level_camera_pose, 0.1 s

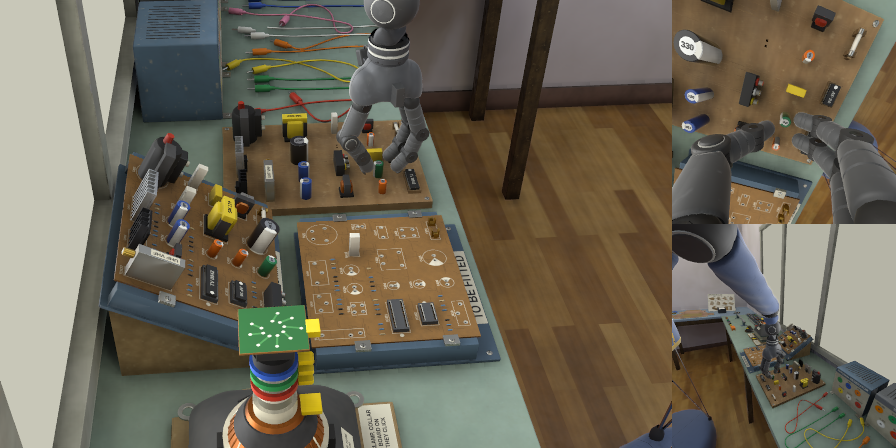R 90 777 1109, 0 100 0, 93 0 37, 24, tips 0 -24 177, 15 22 178, -15 22 178. Base. Camera 1591, 2 64 77, 100 -3 0
R523694527500600500593500537024t500500500i500500500m500500500 B500500500

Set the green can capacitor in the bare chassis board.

R523697527
